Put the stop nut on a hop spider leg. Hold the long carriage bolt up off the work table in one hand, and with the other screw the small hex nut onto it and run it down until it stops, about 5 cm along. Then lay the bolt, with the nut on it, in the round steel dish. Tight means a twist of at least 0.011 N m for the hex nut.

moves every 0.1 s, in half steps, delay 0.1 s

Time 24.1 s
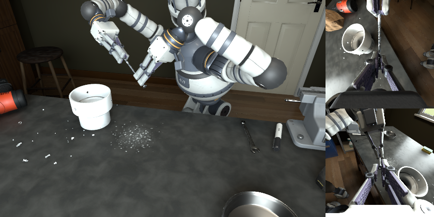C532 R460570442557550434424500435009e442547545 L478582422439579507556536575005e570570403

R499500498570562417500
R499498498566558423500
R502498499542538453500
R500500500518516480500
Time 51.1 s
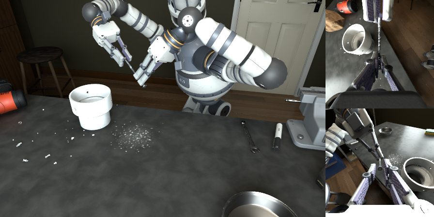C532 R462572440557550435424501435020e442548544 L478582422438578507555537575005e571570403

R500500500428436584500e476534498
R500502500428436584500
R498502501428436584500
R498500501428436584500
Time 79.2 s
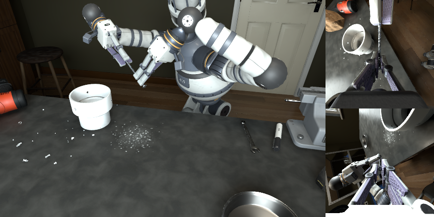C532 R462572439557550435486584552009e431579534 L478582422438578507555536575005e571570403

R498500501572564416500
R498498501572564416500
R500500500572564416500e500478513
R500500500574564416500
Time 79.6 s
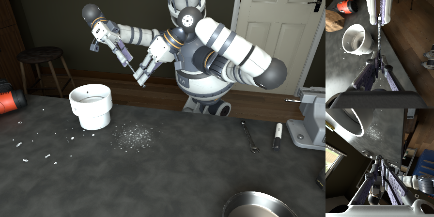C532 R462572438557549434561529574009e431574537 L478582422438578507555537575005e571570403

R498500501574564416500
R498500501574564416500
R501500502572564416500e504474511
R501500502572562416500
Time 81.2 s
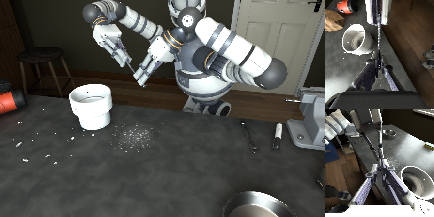C532 R463572439557549434422508438009e440551543 L478582422438578507555536575005e570570403

R500498500572564418500
R500500500568560424500
R500500500545540449500
R500500500520516478500
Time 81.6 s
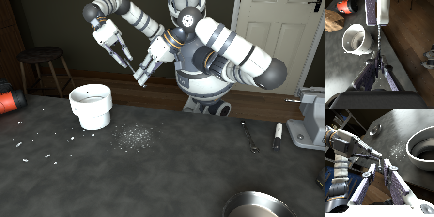C532 R463572439557550434424563483021e445546542 L478582422438578507555537575005e570570403

hold
hold
hold
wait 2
R500500500471476532500e484514504
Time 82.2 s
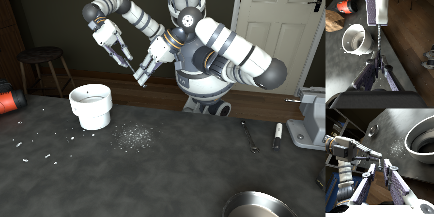C532 R463572439557550435427567488021e446545542 L478582422438578507555537575005e570570403

R500500500443452566500
R500500500428438584500
R501502502428436584500
R501500502426436584500e471536502
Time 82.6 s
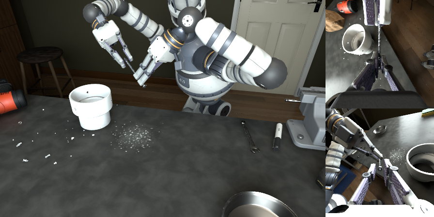C532 R463572439556550434419520445021e441550543 L478582422438578507555537575005e571570403

R500500500428436584500
R498500501428436584500
R500502500430436583500
R500502500426436584500
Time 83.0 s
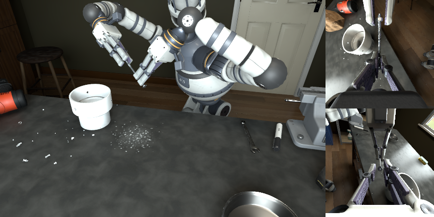C532 R463572439557550434452455424021e437555543 L478582422438578507555537575005e571570403

R497500499426436584500e482536496
R497500499428436582500
R499500498430436581500
R500500500428438584500
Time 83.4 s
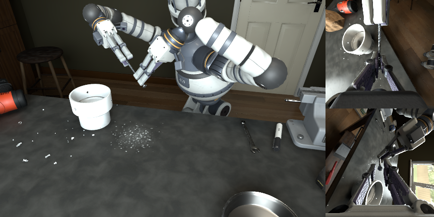C532 R462572439557550434531413461021e433563541 L478582422438578507555537575005e571570403

R500500500428438584500
R500500500428438584500e490532489
R499500498428436584500
R499500498428436582500
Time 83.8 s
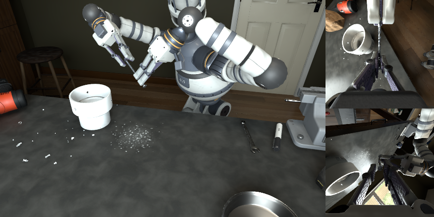C532 R462572439556550434579444526021e432569539 L478582422438578507555537575005e571570403

R500500500428436584500
R502500499428438584500e495526487
R502498499426436584500
R502500499426436584500
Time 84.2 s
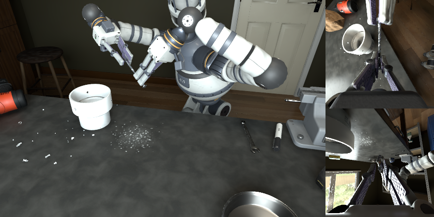C532 R462572439557550434568516571021e431574537 L478582422438578507555537575005e570570403

R500498500428438584500
R502500499428438584500e500524487
R502500499428436584500
R502500499428436584500
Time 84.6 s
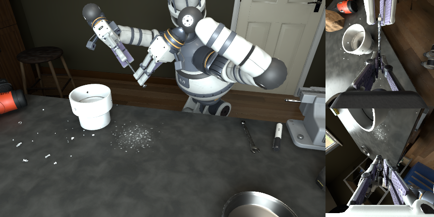C532 R462572438557550434507577564021e431578534 L478582422438578507555537575005e571570403

R500500500428438584480e500522489
R501500502426436584500
R500500500438444574500
R500500500483484519500
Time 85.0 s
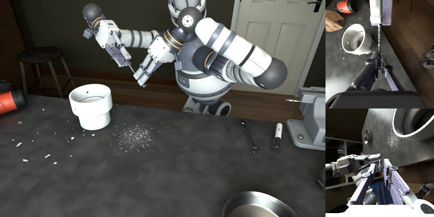C532 R462572439557550434441580510020e431582532 L478582422438578507555537575005e571570403

R500500500536530459500e501496502
R500500500566558425500
R499500498574564416500
R499500498572564416500
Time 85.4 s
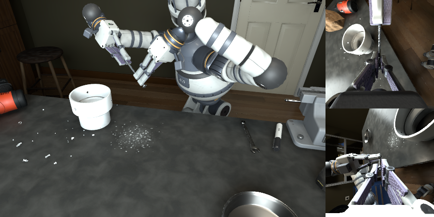C532 R463572438557550435468587539008e431579533 L478582422438578507555537575005e571570403

R500500500574564416500e500482511
R500500500572564416500
R500500500572564416500
R498500501572564418500
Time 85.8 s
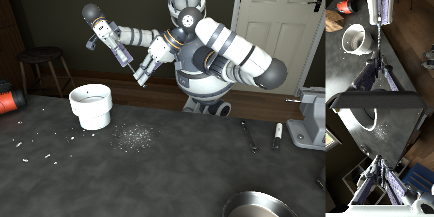C532 R462572438557549434540553575008e431575536 L478582422438578507555536575005e571570403

R498500501574562418500e504478511
R500502500574562416500
R500502500572564416500
R501500502572564416500
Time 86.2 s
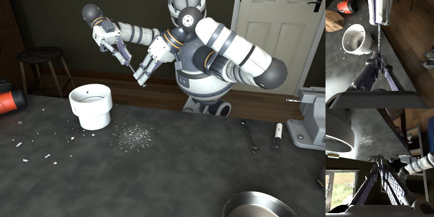C532 R462572438557550435579490561008e431572538 L478582422438578507555537575005e571570403

R501500502572562418500e506476511
R500500500572562418500
R500500500574564416500
R501500502574564416500
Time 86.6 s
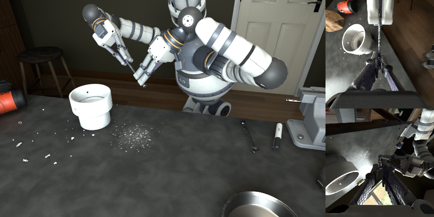C532 R462573438557550434563422495008e433565541 L478582422438578507555536575005e571570403

R501500502574564416500e512472509
R501500502574564416500
R502500499572564416500
R502498499572564416500
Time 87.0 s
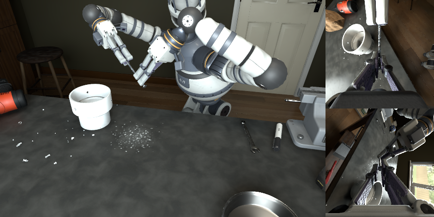C532 R462573439557550435506418443008e434560542 L478582422438578507555536575005e570570403

R502498499572562418500e517472505
R500498500572562418500
R500500500572564418500
R500500500572564416500
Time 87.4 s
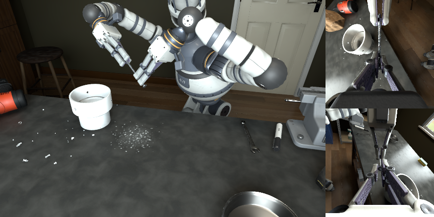C532 R463572439557550434435479427008e439553543 L478582422438578507555536575005e571570403

R502498499572564416512
R500498500574564418500
R500498500570558423500e524476496
R500500500545538449500
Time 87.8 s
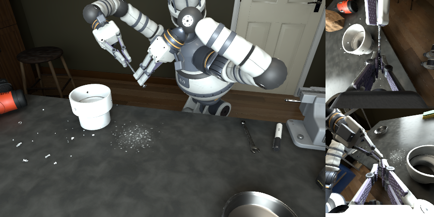C532 R463572438557550434420552470008e444546542 L478582422438578507555536575005e570570403

R500500500518516480500
hold
hold
hold
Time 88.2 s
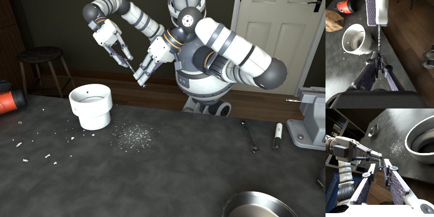C532 R463572439557550435427567488020e445546542 L478582422438578507555537575005e570570403

hold
hold
R500502500471476532500
R500502500442452564500
R498502501428438582500
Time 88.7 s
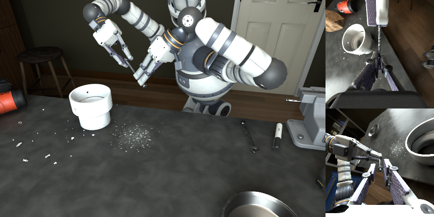C532 R463572438557550434420554473020e443548543 L478582422438578507555537575005e570570403

R498500501428436584500
R500500500428436584500e476532498
R500500500428436584500
R498502501426436584500
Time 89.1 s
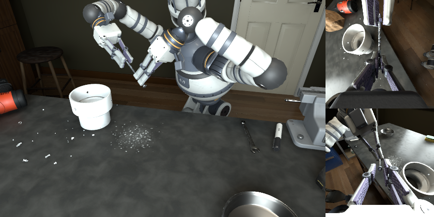C532 R463572438557550434433481428020e438554543 L478582422438578507555537575005e571570403

R500502500428438584500
R500500500428438584500e481534494
R500500500428436584500
R497502499428436584500
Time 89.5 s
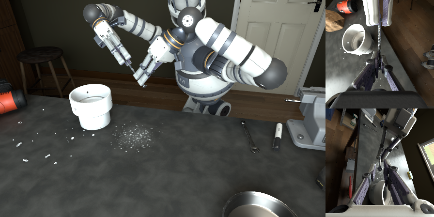C532 R463573439556550434495422437020e435560542 L478582422438578507555537575005e571570403

R499500498428436584500
R500500500428436584500
R500500500428436584500e489534487
R499500498428436584500
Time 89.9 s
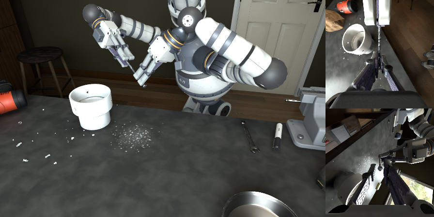C532 R462573438557550435561421492020e432566540 L478582422438578507555537575005e570570403

R499500498428436584500
R500498500428436584500
R500498500428436582500
R502500499426436584500e493528488
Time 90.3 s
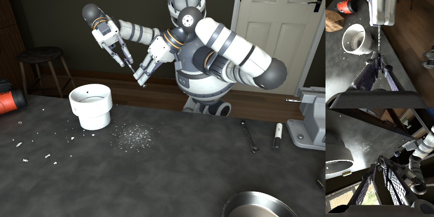C532 R462573438557550435582469547020e431570538 L478582422438578507555537575005e570570403

R501500497428438584500
R502500499428436584500
R500500500428436582500e498524490
R500500500426436584500
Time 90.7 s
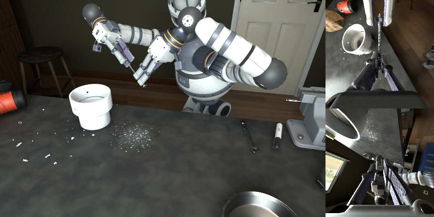C532 R462572438556550434550543576020e431575536 L478582422438578507555537575005e570570403

R502500499428438584500e500526487
R503502501428438584500
R500500500428436584480
R500498500428436584500
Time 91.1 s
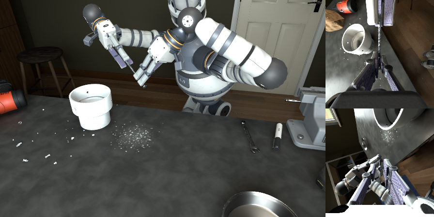C532 R463573438556550434480586548020e431580534 L478582422438578507555536575005e571570403

R502500499437444572500e502518489
R500500500483486519500
R500500500534532460500
R498498501564558425500e499486509
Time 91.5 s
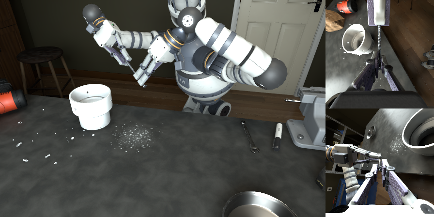C532 R463572438557550434440580509009e431581533 L478582422438578507555536575005e570570403

R498500501572562416500
R497500499574562416500
R497502499574564416500
R500500500572564418500e500482511
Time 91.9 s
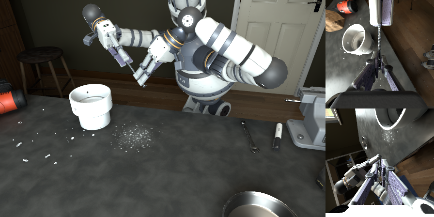C532 R462572438557550435505578563008e431577534 L478582422438578507555536575005e571570403

R500500500572564416500
R498500501574564416500
R498498501572564416500
R501500502574564416500
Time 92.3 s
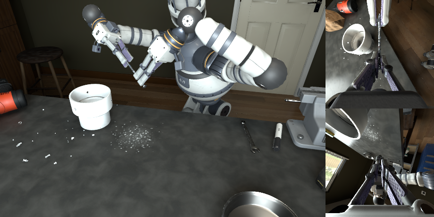C532 R462572438557550435567519572008e431573537 L478582422438578507555537575005e570570403

R501502502572564416500e502476512
R500500500574564416500
R500500500574564416500
R501502502574562416500
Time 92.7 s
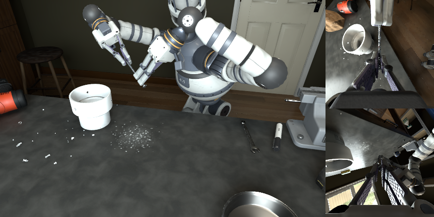C532 R462573438557550434579446528008e432568539 L478582422438578507555537575005e571570403

R501500502572562416500e508474510
R501500502574564416500
R501500502572564418500
R501498502572564418500e511472507
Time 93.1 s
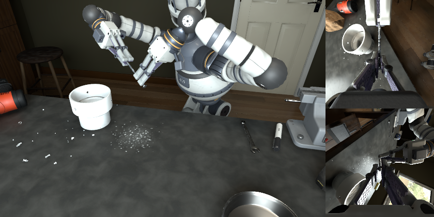C532 R463573438557549434533413463008e434562541 L478582422438578507555536575005e571570403

R500500500574564416500
R500500500574564416500
R500500500572564416500
R500498500572562418500
